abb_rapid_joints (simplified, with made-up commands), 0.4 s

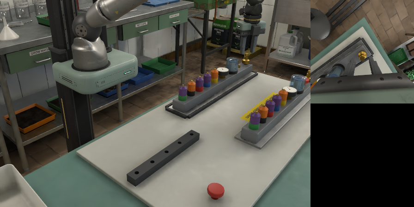R joints -29 53 30 61 -25 72 -94, 525 456 118, 0 0 -100, 50 86 0, 38. Torso joints 529. Camera 1079 -722 542, -59 65 -48, 74 68 0
MoveAbsJ [-28.9,53.1,29.7,60.8,-24.7,71.8,-93.8], v10, fine, tool0;
g_MoveTo 38.0;
Set_torso [529.2];

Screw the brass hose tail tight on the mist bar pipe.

MoveAbsJ [-28.9,55.2,29.0,63.0,-25.5,67.6,-93.1], v100, fine, tool0;
